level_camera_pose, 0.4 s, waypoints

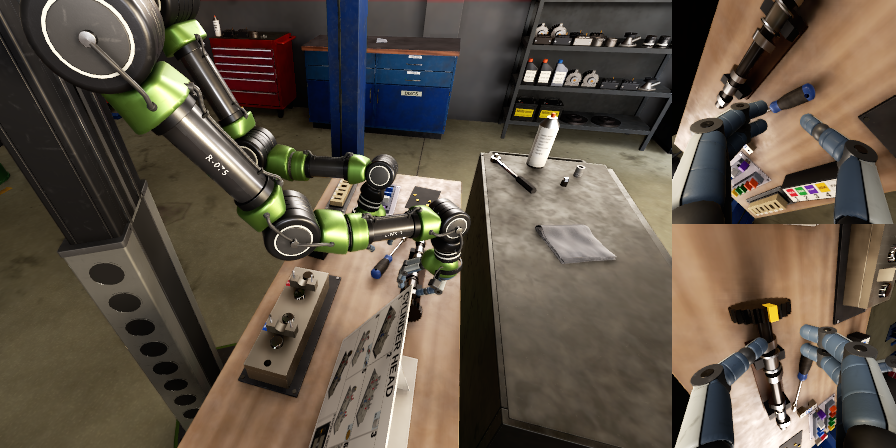R 181 689 608, -47 87 16, -82 -50 28, 36, tips 0 -27 145, 12 26 147, -12 26 147. L 109 662 749, 31 94 11, -88 33 -33, 36, tips 0 27 145, 12 -26 147, -12 -26 147. Base. Camera 1599, -2 62 79, 100 2 0
R545672402453587516418450528036t500500500i500500500m500500500 L527665437531594511412533467036t500500500i500500500m500500500 B500500500

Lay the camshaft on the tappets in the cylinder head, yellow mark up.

R545672402453587516418450528035 L541665433501600502460502408036t500501501
